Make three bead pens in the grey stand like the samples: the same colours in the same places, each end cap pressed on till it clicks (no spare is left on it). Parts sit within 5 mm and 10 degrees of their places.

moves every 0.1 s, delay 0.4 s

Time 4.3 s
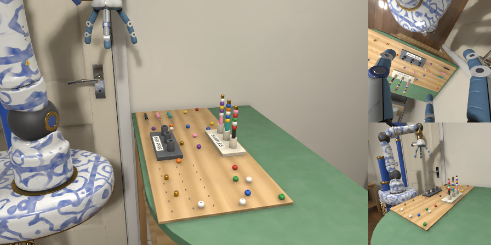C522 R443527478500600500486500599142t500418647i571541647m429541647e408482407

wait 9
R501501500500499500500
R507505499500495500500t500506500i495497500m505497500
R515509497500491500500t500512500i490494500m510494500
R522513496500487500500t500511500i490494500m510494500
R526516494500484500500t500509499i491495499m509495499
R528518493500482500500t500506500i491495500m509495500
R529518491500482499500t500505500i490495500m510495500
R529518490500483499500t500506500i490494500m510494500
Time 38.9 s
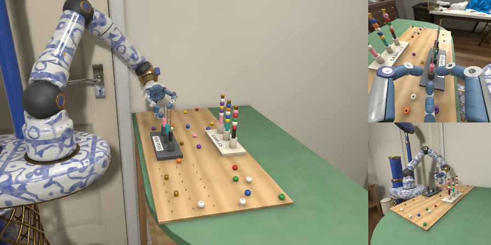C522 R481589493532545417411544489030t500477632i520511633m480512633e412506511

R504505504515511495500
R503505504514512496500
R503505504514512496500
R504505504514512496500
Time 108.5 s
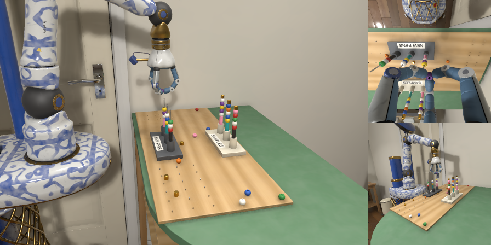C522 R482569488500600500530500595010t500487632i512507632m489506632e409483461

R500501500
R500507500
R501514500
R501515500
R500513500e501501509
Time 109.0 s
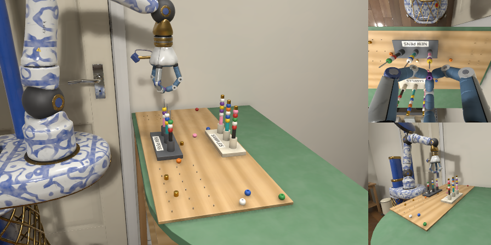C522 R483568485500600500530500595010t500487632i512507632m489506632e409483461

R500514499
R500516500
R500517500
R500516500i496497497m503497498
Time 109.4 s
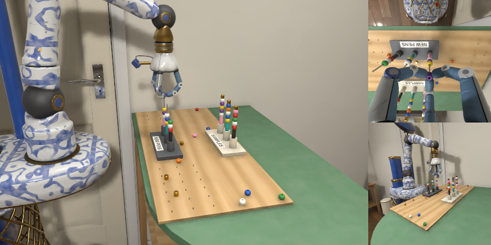C522 R484573485500600500530500595010t500487632i512507632m489506632e410483464

R500509500
R500503500
hold
hold
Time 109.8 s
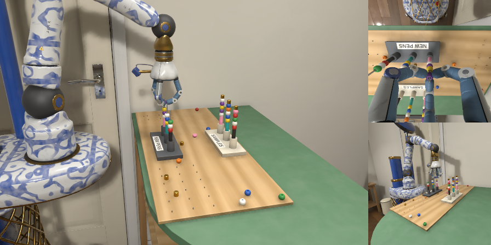C522 R483581485500600500530500595010t500487632i512507632m489506632e412484469

R500500500t500502499i498498499m502499499
R500501500t500501500i499500500m501500500
Rt500499500i501501500m499500500
Rt500498500i502501500m498501500
Rt500497500
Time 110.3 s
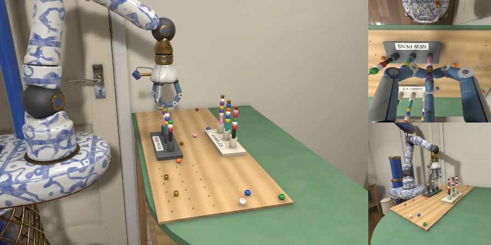C522 R483582485500600500530500595010t500487632i512507632m489506632e412484469

R500498500t500497500i503501500m497501500
R500491500t500493500i506504500m493504500
R500483501
R501474509t500495500i505503500
R503471519
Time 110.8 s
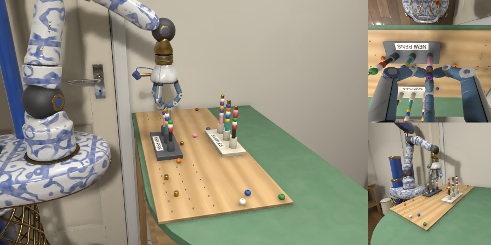C522 R483582485500600500530500595015t500484633i513508632m487507633e412484469

R506486532m499501500
R508506541
R508524542
R506534535e511514538
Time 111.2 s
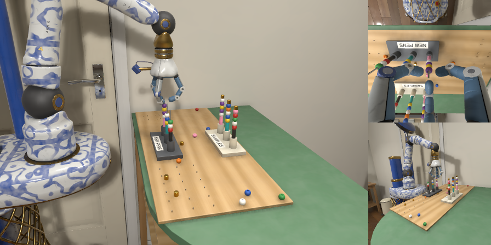C522 R484575487500600500530500595027t500478633i519511632m481510633e410483466

R505541527e511515535
R504546521e512516530
R503548513e513515524
R501545507501500499500e512514520
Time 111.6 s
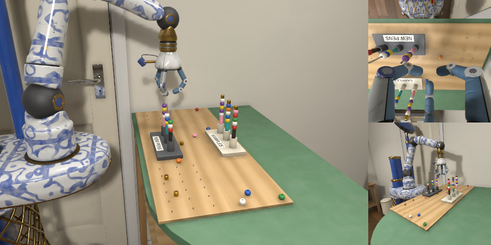C522 R486576502499600499530501595030t500477633i520512632m480511633e414487477

R500534503
R500523501
R500511499
hold
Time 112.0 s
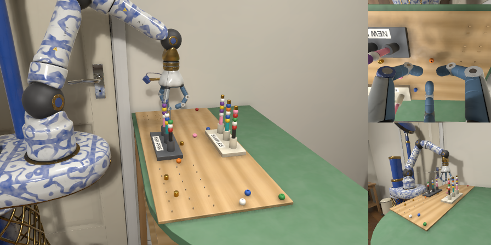C522 R488597511499600499530501595030t500477633i520512632m480511633e421495493

R500500500
hold
R500501500t500504500i498499500m503499500
R500508500t500506500i496497500m504498500
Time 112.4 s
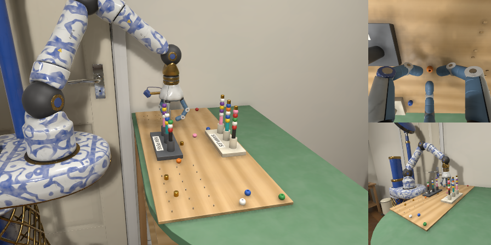C522 R488605512500600500530500595030t500477633i520512632m480511633e422497495

R500515500m504498500
R501516500t500504500i496497500m504497500
R500511500t500504500i496498500m504497500
R500505500i496498500m504497500
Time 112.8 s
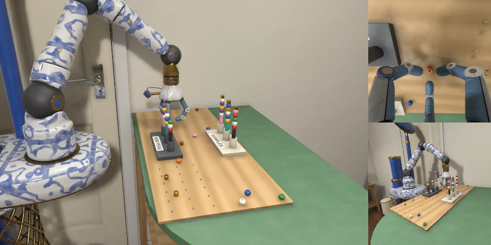C522 R488605512500600500530500595029t500478633i520512632m480511633e422497495

Rt500504500i496498500m505498500
Rt500504500i496498500m505498500
R500499500t500504500i496498500m505498500
R499494500t500501498i498499498m502499498
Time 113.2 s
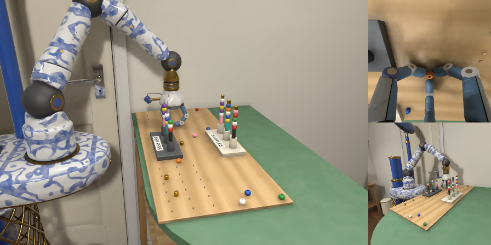C522 R488611512500600500530500595016t500485633i515508633m486508633e425499497

R499487500t500502497i495497496m504497496
R500475498
R500464497m504498497
R500455493i496498497e485485482
